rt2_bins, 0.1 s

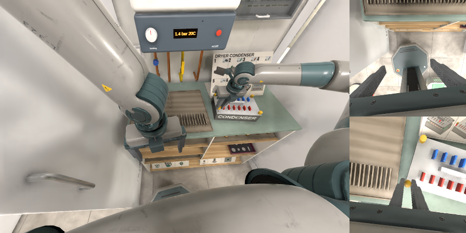R 520 -382 116, 21 -2 -98, -14 -99 -1, 19. L 279 -3 233, 0 0 -100, 0 -100 0, 128. Camera 126 -20 635, 59 -13 -80, -22 -97 0

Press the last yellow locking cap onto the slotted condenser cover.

0 128 128 128 128 128 128 255 128 128 128 128 128 128 0
